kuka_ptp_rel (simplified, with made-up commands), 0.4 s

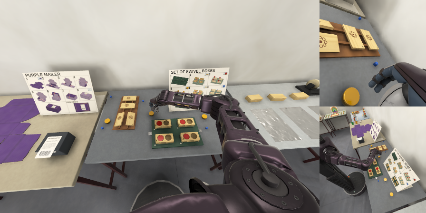R joints 63 42 -83 87 46 -47 42, 577 -148 83, -1 1 -100, 96 27 0, 51, tips 12 8 104, 20 71 105, 5 71 105, -8 34 56, -18 33 50. Torso joints 706. Base. Camera 125 -28 644, 62 -22 -76, -33 -94 0

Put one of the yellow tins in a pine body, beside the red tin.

PTP_REL {A1 -0.95, A2 -1.30, A3 0.12, A4 -2.67, A5 -0.74, A6 1.13, A7 0.21}
